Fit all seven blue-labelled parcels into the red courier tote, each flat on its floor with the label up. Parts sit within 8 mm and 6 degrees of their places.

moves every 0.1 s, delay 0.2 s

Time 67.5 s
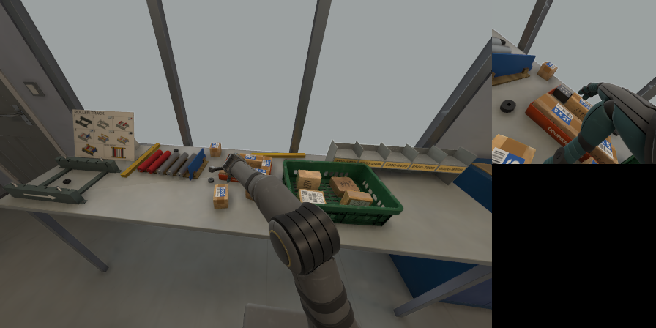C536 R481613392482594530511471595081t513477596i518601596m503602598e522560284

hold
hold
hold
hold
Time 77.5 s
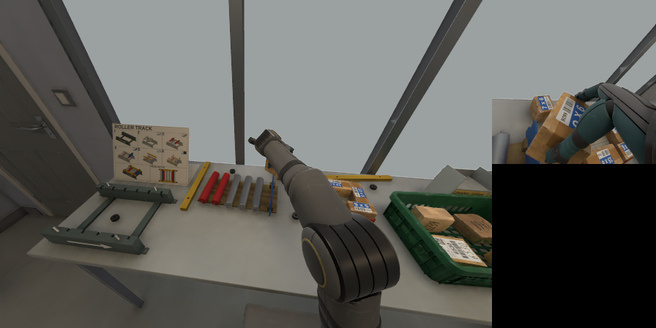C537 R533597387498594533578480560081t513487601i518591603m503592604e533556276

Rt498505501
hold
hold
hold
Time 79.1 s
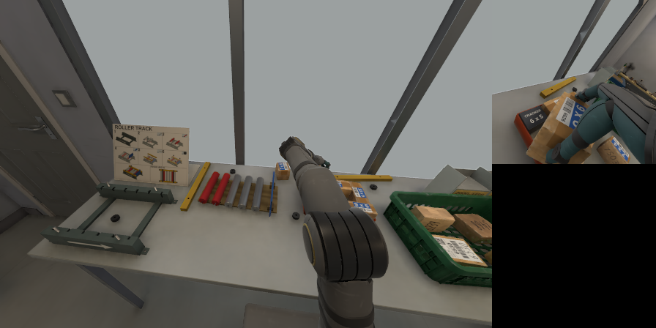C537 R571607379516595529598481510081t512487601i518591603m503592604e534559283

R555515496501525497500
R551516497501524496500
R537519498502517495500
R522521498503511493500
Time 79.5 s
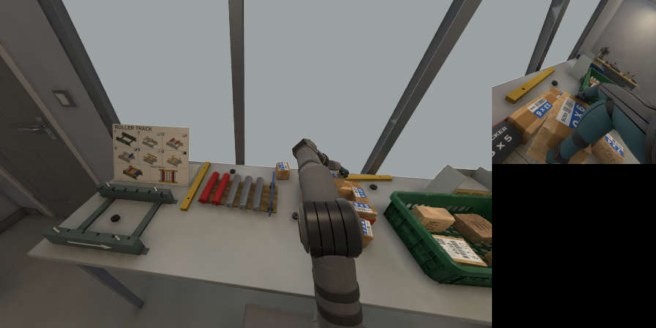C537 R587612378524594524597479486081t512487601i518591603m503592604e535563290

R509516499t501504501
R503509499
R501503500501500498500
hold
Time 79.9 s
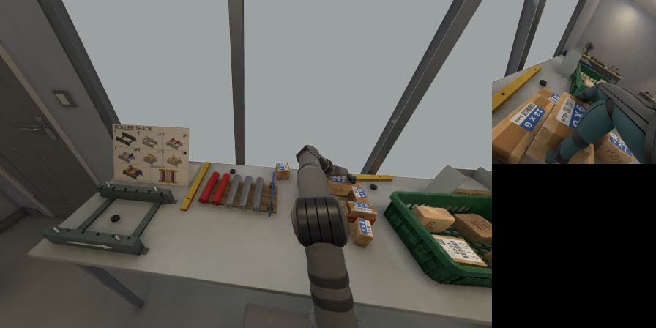C537 R595618377533592523593474473081t513487601i518591603m503592604e534568296

hold
hold
R500504499499500500500
R500510499498499501500
R500514499
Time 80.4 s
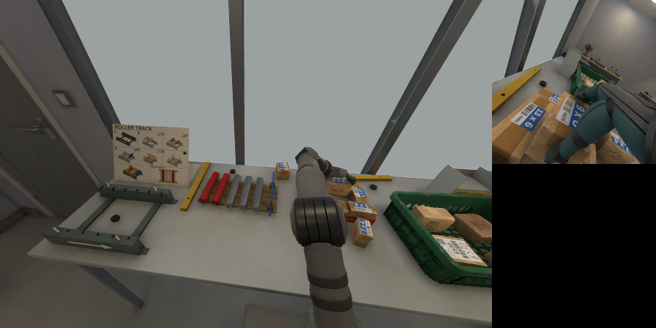C537 R595618377534591523592473473081t513487602i518591603m503592604e534568297

R501515499
R500516499t498505501
R500518500
R500520500
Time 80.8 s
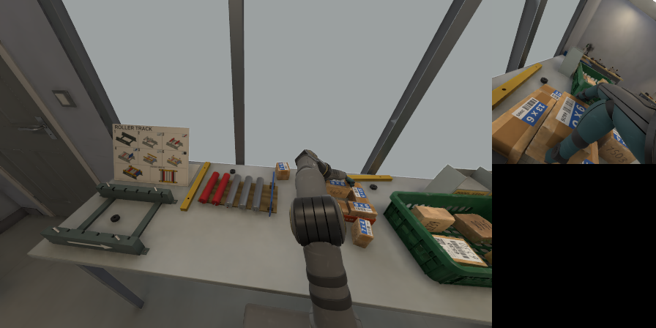C537 R595622377533592522593473474081t513487602i518591603m503592604e534569297

R501522500
R501522500
R501522500
R500518500
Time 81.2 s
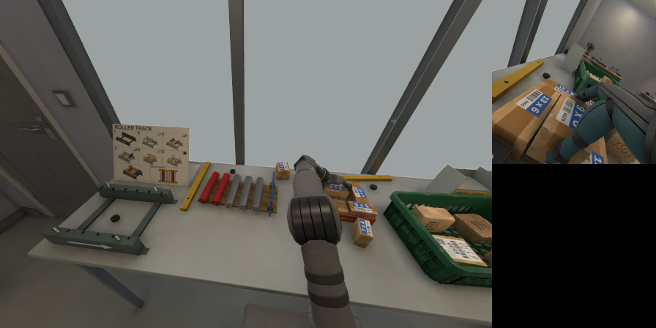C537 R595629377533592522593473474081t512487602i518591603m503592604e533571299

R500514500
hold
R501503500
hold
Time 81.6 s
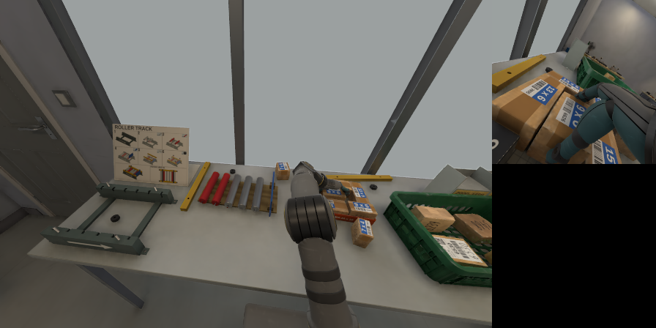C537 R595635377533592522593473474081t512487602i518591603m503592604e532573301

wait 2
Rt500503501i500497501m500497501
R500500500t500501500i500499500m500499500
Rt500499500i500501500m500501500
Rt500499499i500502499m500501499
Rt500498499i500503499m500502499
Rt499498499i500503498m500503498
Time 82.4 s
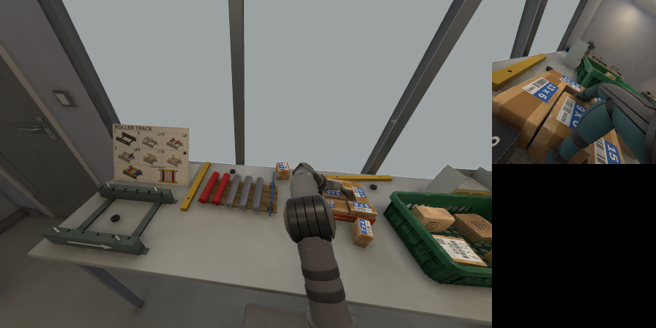C537 R595636377533592522593473474081t512486601i518592603m503593604e532573301

Rt499497498i500504497
Rm500502498
Rt500499499i500504497
Ri500503498
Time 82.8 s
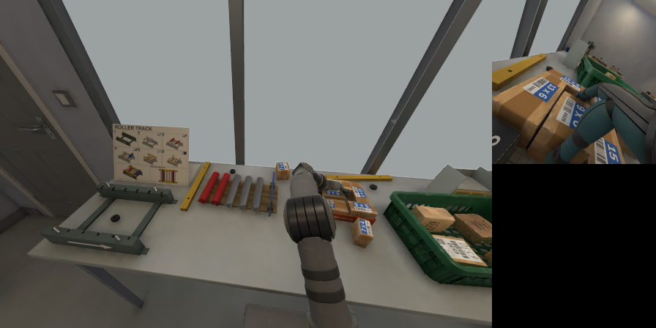C537 R595636377533592522593473474081t512483600i518594602m503595602e532573301

Rt501502501
Rt501501501i500504497
hold
hold
R501491500
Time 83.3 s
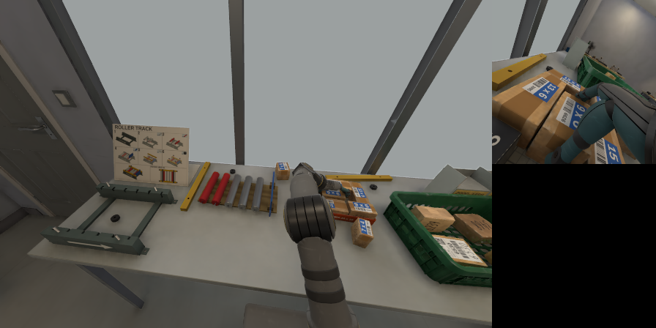C537 R595636377533592522593473474081t512483599i517594602m503596601e532573301

R501481500
R501465498i500505497
R502455493501500502500t500499500m500501500
R508458475505501506500i501504497
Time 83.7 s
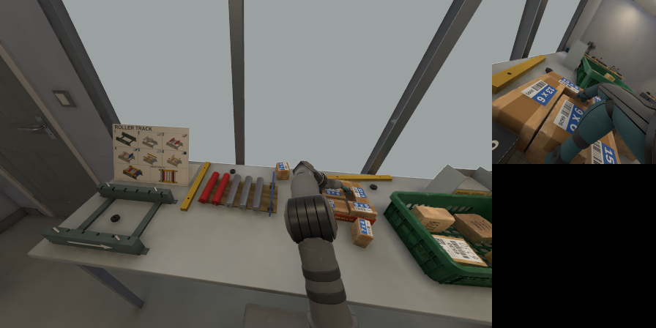C537 R595631377533592522593473474081t513483600i517595602m503596601e533572300

R514468456507502512500t500502501i501494502m500499501
R523482446505504517500t500508504i500485504m500493504
R528492445499506520500t500513504i500483503m500489504
R527500446491507519500t500512503i500488500m500489503
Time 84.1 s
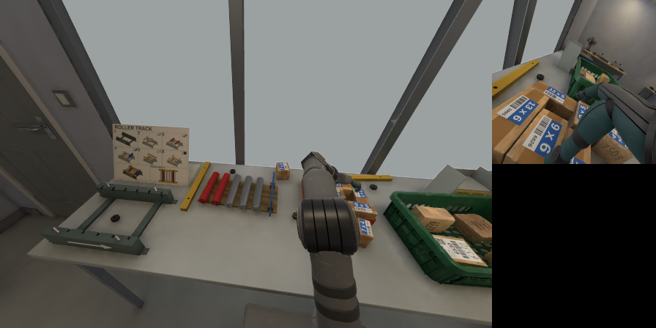C537 R597620369526593526594481472081t513483600i518591603m503596601e535564292

R523504445485507517500t500510502i500494499m500490502
R513506441482506514500t500505501i500500499m500489501
R506507440482504511500i500498500m500490500
R501509448486503507500i500498500m500496500
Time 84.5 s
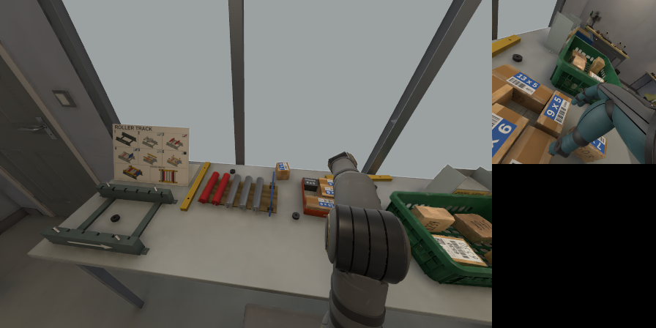C537 R604620351509598517594497466070t512497604i517576605m503583605e542558281

R500511462490502505500t500504500m500497500
R500509478m500498500
R500505491497501501500t500504500
R500502497t500501500m500500499
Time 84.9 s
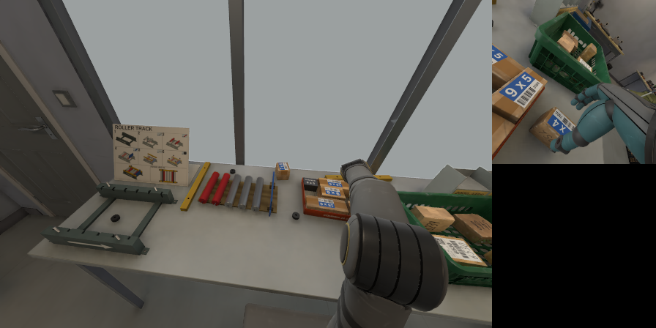C537 R605624335500600502593500463061t513501605i517574605m503575606e544555274

R500500500499500500500t500503500i500497500m500498500
Rt500501500i501500500m500499500
Rt500501500i500499500
Rt500501500i500501500m500501500
R500504500t500504500i500497500m500497500
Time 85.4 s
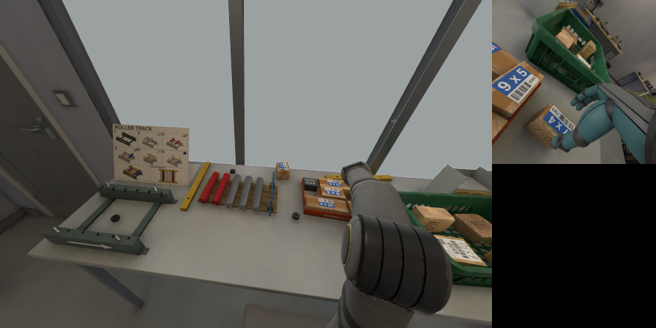C537 R605624334500600500593500463057t513504605i518573605m503573605e544555274

R501511500
R501517500t500504500
R501520501i500498500
R500517500t500501500i500499500
Rt500502500i500498500m500499500
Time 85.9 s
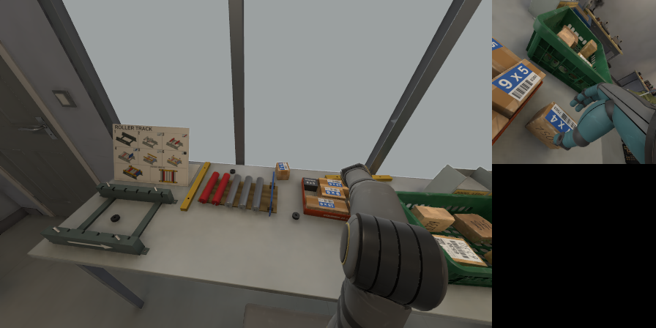C537 R605627334500600500593500463050t513508605i518570605m503571605e544555276

Rt500501500i500501500
Ri500501500
Rt500504500i500495500m500495500
Ri500495500
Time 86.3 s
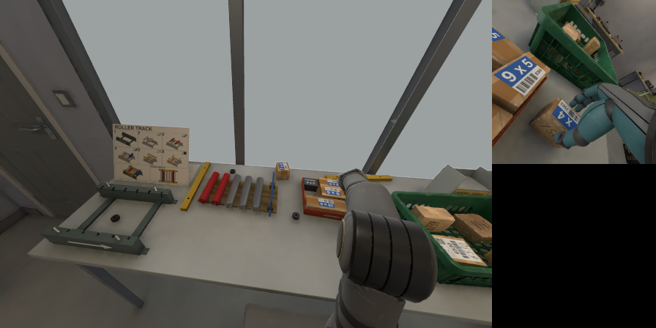C537 R605631333500600500593500463048t513509605i518569605m503570605e544556277

Rt500504500i500495500m500495500
Rt500504500i500495500m500495500
Rt500504500i500495500m500495500
Rt500500499i500499500m500499500
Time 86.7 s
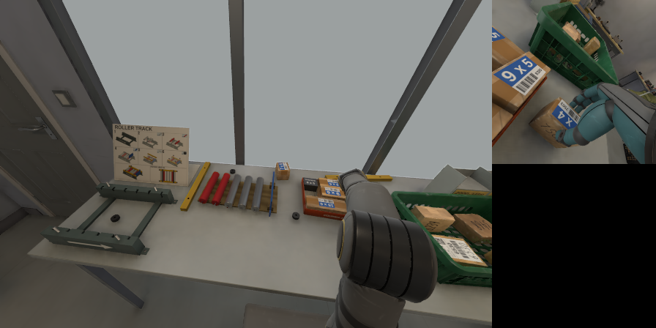C537 R605631333500600500593500463040t513513605i518565605m503565605e544555277

Rt500505499i500498499
Rt501510498i500496499m500499499
Rt501512499i500494499m500497499
hold
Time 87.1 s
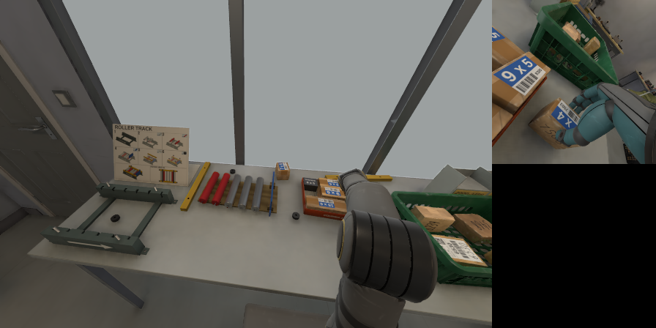C537 R605631334500600500593500463039t513512604i518563605m503564606e544555277

Rt500511499i500492499m500495499
hold
hold
R501492501
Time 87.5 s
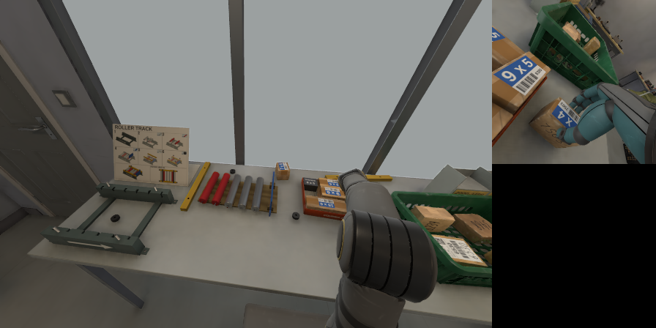C537 R605631334500600500593500463036t513515605i518563605m503563605e544556277

R501483501
R501470501
R500459501
R501449506501500500500
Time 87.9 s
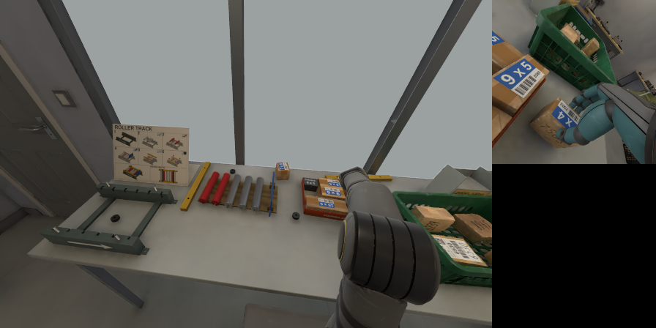C537 R605628334500600500593500463036t513514605i518562605m503563605e544555276

R503442512502499499500
R506441523504498497500
R509448533505497496500
R508470539507496494500
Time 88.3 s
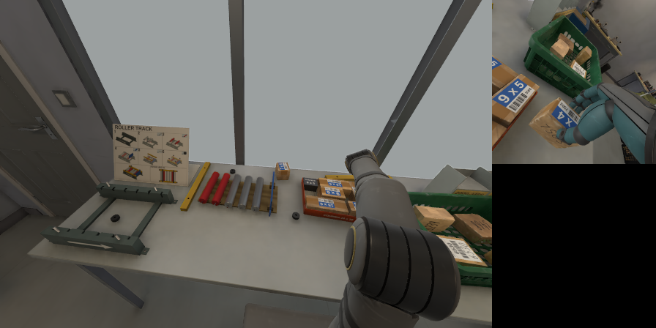C537 R606610337501600502593500464036t512514605i518562605m503563605e545554273

R507494543508495494500
R507507550506493495500
R508509558502491498500
R510509563496491502500
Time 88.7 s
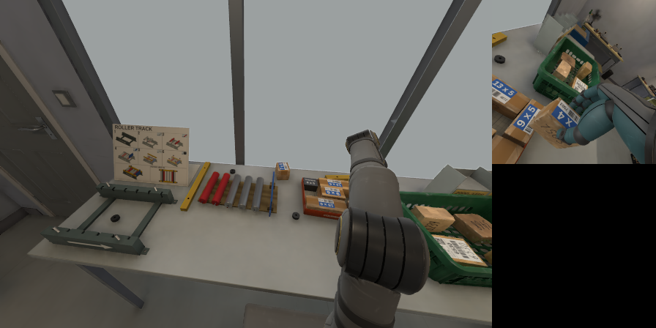C537 R608604350507599510595497468036t512514605i518562605m503563605e544557281

R511511561492491505500
R509516548491493506500t502511498i499493499
R507518533493495505500
R504514517496497503500
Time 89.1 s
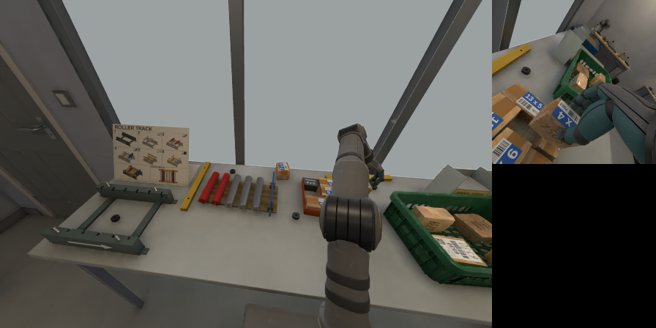C537 R611607369503600504597498477036t513514605i518562605m503563605e550571300

hold
hold
hold
hold
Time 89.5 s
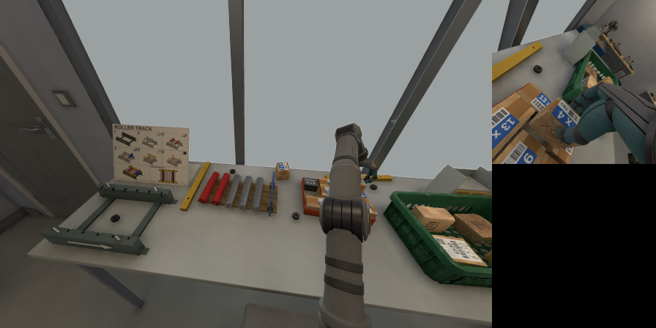C537 R612611373500600500598500480036t514515605i517563605m503563605e554578305

R500505500501499500500
R500510499501497499500
R500514499t499511498
R501515499
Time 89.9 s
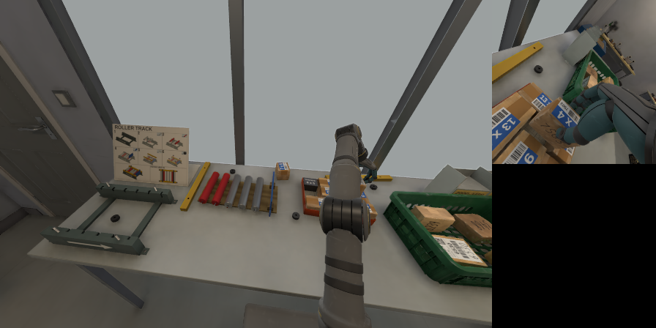C537 R612611373500600501598500480036t514515605i517563605m503563605e554578305

R501518500
R501521500
R500524500
R500525499
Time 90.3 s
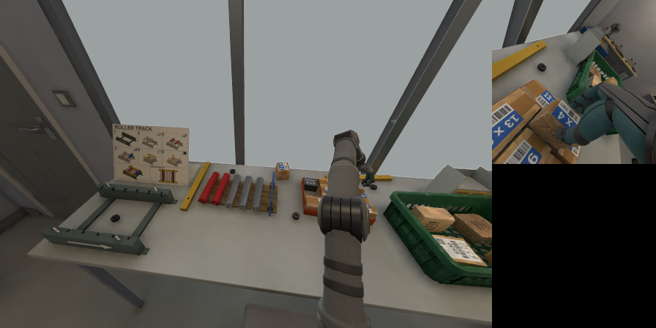C537 R612617373501600501598499482036t512515604i517563605m503563605e551575304

R500525500
R500524500
R500520500
R500516499
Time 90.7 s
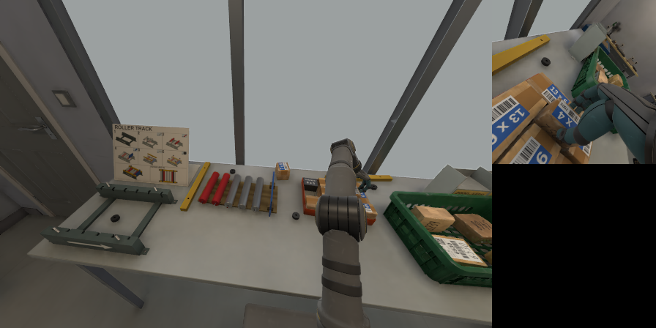C537 R612626373501600501598499482036t512515604i517563605m503563605e550576304

R500509499
hold
R500501500
hold
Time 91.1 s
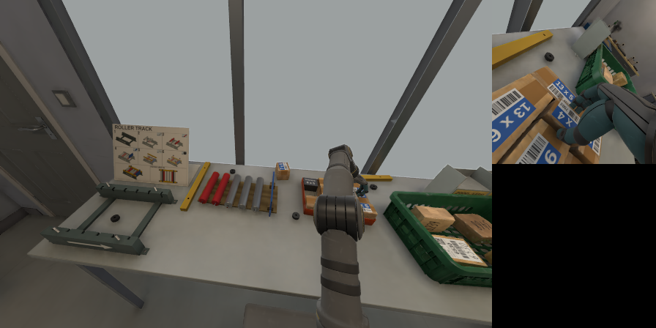C537 R612630373501600501598499482036t512515604i517563605m503563605e549576304

hold
Rt501506499i500496499m500498499
Rt500501500i500501500m500499500
Rt500499500m500501500
Rt500498500i500502500m500502500
Rt500498500i500502500m500502500
Rt500497500i500503500m500503500
Rt500495500i500505500m500504500
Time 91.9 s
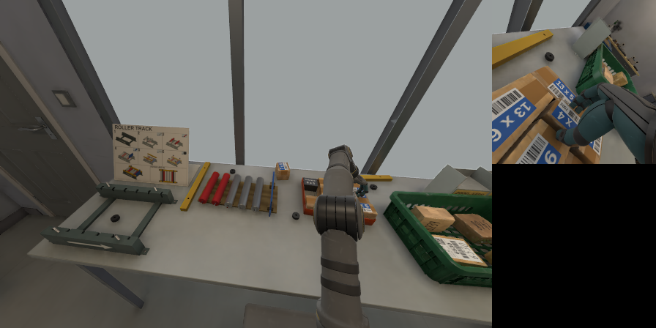C537 R612630373501600501598499482040t512512604i518565605m503565605e549576304

Ri500504500
hold
Rt501500500
Rt500501500
